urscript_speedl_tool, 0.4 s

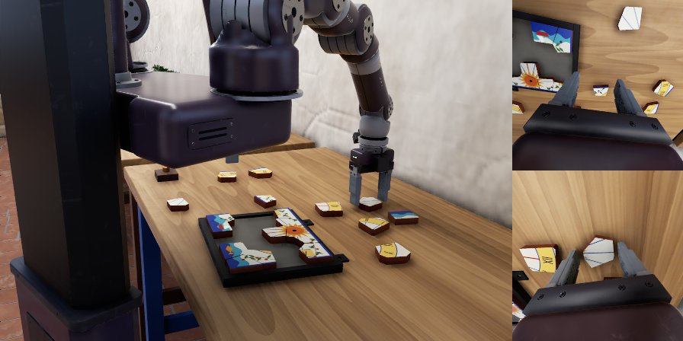R 280 405 1120, 0 100 0, 92 0 38, 71. L -61 286 1079, 0 100 0, -26 0 96, 64. Base. Camera 431, 0 29 96, 100 -1 0

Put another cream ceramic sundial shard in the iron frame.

speedl(in_tool([-0.003, -0.001, 0.005, 0.00, 0.00, 0.02]), a=5) # right
rq_move(62) # right
speedl(in_tool([0.000, 0.000, 0.000, 0.00, 0.00, 0.00]), a=5) # left
rq_move(81) # left
set_base([0.000, 0.000, 0.000])
